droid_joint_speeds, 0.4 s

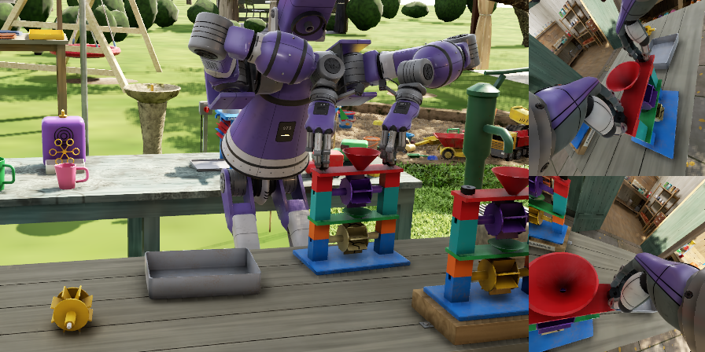R joints 147 28 -113 113 74 -87 115, 524 -89 254, 0 0 -100, 86 -51 0, 21, tips 14 29 125, 24 64 125, 6 65 125, -10 40 65. L joints 143 48 -110 112 91 -47 21, 521 89 254, 0 0 -100, -71 71 0, 23, tips 16 -26 125, 24 -63 126, 6 -64 125, -10 -40 66. Torso joints 381. Base. Camera 2098 -792 665, -91 32 -25, 32 95 4

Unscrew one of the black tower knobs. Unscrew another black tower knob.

[-0.01, 0.19, 0.01, 0.14, -0.17, 0.27, -0.44, 0.96, 0.003, 0.017, -0.008, 0.000, -0.009, -0.003, 0.001, -0.011, -0.003, 0.000, -0.002, -0.009, 0.12, -0.06, -0.14, 0.16, -0.46, -0.09, 0.92, 0.95, 0.003, -0.031, -0.007, -0.002, 0.014, -0.002, -0.001, 0.015, -0.003, 0.000, 0.000, -0.011, 0.003, 0.000, 0.000, 0.000]
